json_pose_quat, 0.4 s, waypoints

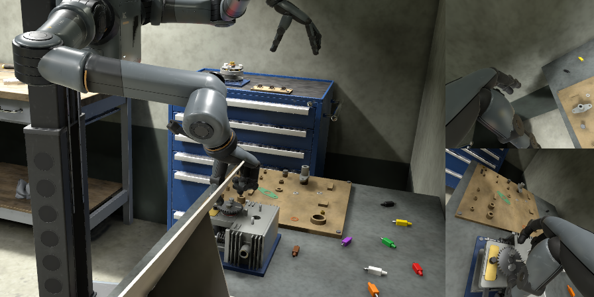R 477 -496 107, 0 0 -100, 63 78 0, 37, tips 17 10 115, 27 83 117, 6 44 75, -13 40 66. L 606 -12 363, 0 0 -100, -100 0 0, 96, tips 17 13 122, 29 -106 123, 6 -107 125, -18 -107 121. Base. Camera 523 -1417 522, -7 95 -32, 99 9 4
{"right": {"position": [0.477, -0.496, 0.107], "rotation": [0.000, -0.333, -0.943, 0.001], "gripper": 0.037, "thumb": [0.017, 0.010, 0.115], "index": [0.027, 0.083, 0.117], "middle": [0.006, 0.044, 0.075], "ring": [-0.013, 0.040, 0.066]}, "left": {"position": [0.606, -0.012, 0.363], "rotation": [0.000, 0.707, -0.707, 0.000], "gripper": 0.096, "thumb": [0.017, 0.013, 0.122], "index": [0.029, -0.106, 0.123], "middle": [0.006, -0.107, 0.125], "ring": [-0.018, -0.107, 0.121]}, "base": [0.000, 0.000, 0.000]}

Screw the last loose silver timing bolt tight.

{"right": {"position": [0.477, -0.489, 0.114], "rotation": [0.000, -0.465, -0.885, -0.012], "gripper": 0.016, "thumb": [0.017, 0.025, 0.108], "index": [0.026, 0.067, 0.109], "middle": [0.006, 0.044, 0.074]}}
